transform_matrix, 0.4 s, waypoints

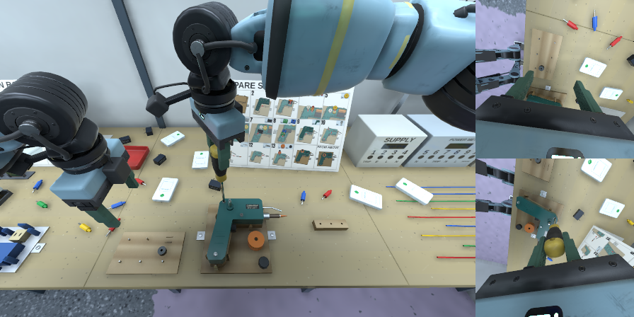R 464 38 237, 0 2 -100, 85 53 1, 31. L 397 235 178, 0 0 -100, 100 0 0, 80. Base. Head 0 45. Camera 200 0 498, 71 0 -71, 0 -100 0
right matrix: -0.530 0.848 0.001 0.464 0.848 0.530 0.018 0.038 0.014 0.011 -1.000 0.237; gripper: 0.031
left matrix: -0.004 1.000 -0.003 0.397 1.000 0.004 0.004 0.235 0.004 -0.003 -1.000 0.178; gripper: 0.080
base: 0.000 0.000 0.000
head: -0.002 0.786

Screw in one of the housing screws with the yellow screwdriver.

right matrix: 0.356 0.934 0.013 0.464 0.934 -0.356 0.003 0.038 0.007 0.011 -1.000 0.235; gripper: 0.000
left matrix: -0.004 1.000 -0.003 0.398 1.000 0.004 0.004 0.235 0.004 -0.003 -1.000 0.178
head: -0.001 0.784
